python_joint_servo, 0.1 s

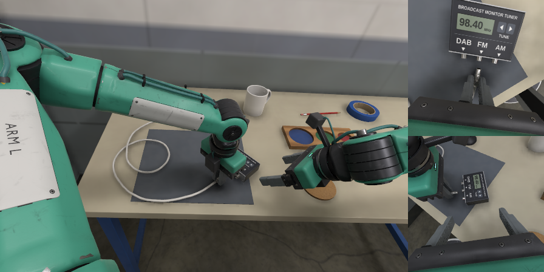R joints 104 35 -108 135 52 -57 72, 470 -16 94, 47 44 -77, 68 -73 0, 92. L joints 108 34 -118 117 94 -66 32, 494 120 21, 2 -3 -100, -74 -67 0, 11. Torso joints 566. Camera 119 195 528, 73 -5 -68, -1 -100 6
right.servo_j([1.813, 0.612, -1.884, 2.362, 0.902, -0.986, 1.257])
right.gripper.move(0.092)
left.servo_j([1.882, 0.591, -2.059, 2.051, 1.642, -1.150, 0.552])
left.gripper.move(0.011)
torso.move(0.566)

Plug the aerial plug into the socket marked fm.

right.servo_j([1.813, 0.613, -1.884, 2.363, 0.900, -0.986, 1.257])
left.servo_j([1.880, 0.579, -2.060, 2.041, 1.642, -1.146, 0.563])
left.gripper.move(0.000)
